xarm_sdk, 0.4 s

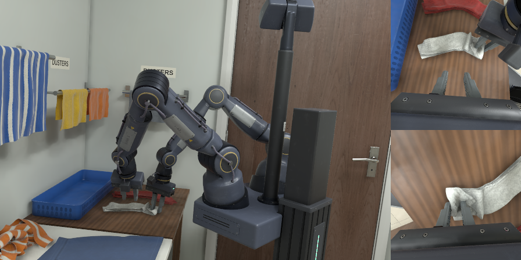R 398 160 17, 12 5 -99, 92 37 13, 21. L 390 304 97, 33 -41 -85, -78 -63 0, 34. Base. Camera -678 1130 552, 67 -73 -13, -73 -68 8
right.set_servo_cartesian([397.8, 160.1, 17.3, 172.5, 0.1, 112.1])
right.set_gripper_position(159)
left.set_servo_cartesian([390.3, 304.5, 97.2, -179.8, -32.0, -51.3])
left.set_gripper_position(261)
base.move(0.0, 0.0, 0.0)

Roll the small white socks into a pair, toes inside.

right.set_servo_cartesian([399.3, 160.0, 15.0, 173.0, 0.3, 112.1])
right.set_gripper_position(43)
base.move(0.1, 0.0, 0.0)
